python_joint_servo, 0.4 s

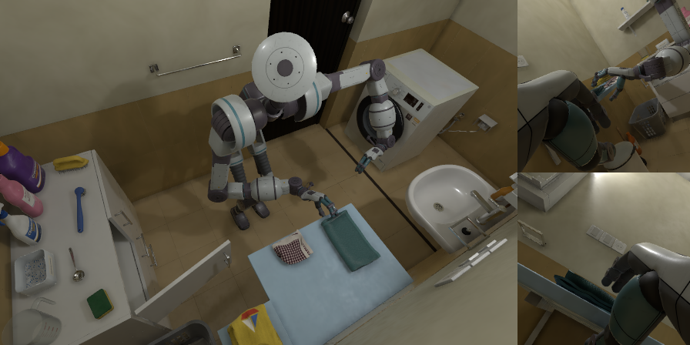R joints 27 13 -58 112 -99 -58 90, 551 111 806, 94 1 -34, 34 1 94, 87, tips 21 4 153, 30 112 155, 6 112 155. L joints 25 92 -47 91 5 72 41, 412 506 766, 15 -63 -76, -21 74 -65, 24, tips 21 -36 153, 30 -80 154, 6 -81 154. Torso joints 414. Base. Camera 813 -607 2055, -45 36 -82, 55 83 6
right.servo_j([0.468, 0.235, -1.013, 1.946, -1.735, -1.008, 1.567])
right.gripper.move(0.087)
right.move_thumb(0.021, 0.004, 0.153)
right.move_index(0.030, 0.112, 0.155)
right.move_middle(0.006, 0.112, 0.155)
left.servo_j([0.431, 1.610, -0.824, 1.580, 0.085, 1.258, 0.708])
left.gripper.move(0.024)
left.move_thumb(0.021, -0.036, 0.153)
left.move_index(0.030, -0.080, 0.154)
left.move_middle(0.006, -0.081, 0.154)
torso.move(0.414)
base.move(0.000, 0.000, 0.000)

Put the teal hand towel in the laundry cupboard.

right.servo_j([0.512, 0.226, -0.983, 1.892, -1.709, -0.984, 1.599])
right.gripper.move(0.088)
left.move_index(0.030, -0.081, 0.154)
